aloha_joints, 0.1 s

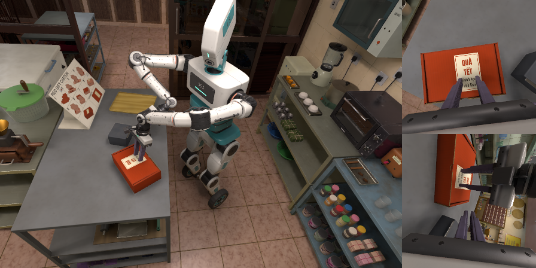R joints 101 23 -133 134 12 -93 40, 494 -115 151, 91 1 -42, 42 0 91, 8. L joints 103 3 -119 77 96 -62 74, 548 -3 88, 25 0 -97, 2 -100 0, 40. Torso joints 384. Base. Camera 828 751 1073, -49 -50 -71, -78 62 9
[1.800, 0.059, -2.073, 1.346, 1.670, -1.082, 1.290, 0.31, 1.769, 0.408, -2.314, 2.337, 0.210, -1.619, 0.701, 0.06, 0.384, 0.000, 0.000, 0.000]

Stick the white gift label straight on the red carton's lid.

[1.842, 0.095, -2.062, 1.403, 1.681, -1.097, 1.300, 0.62, 1.776, 0.512, -2.186, 2.372, 0.365, -1.553, 0.633, 0.38, 0.385, 0.000, 0.000, 0.000]
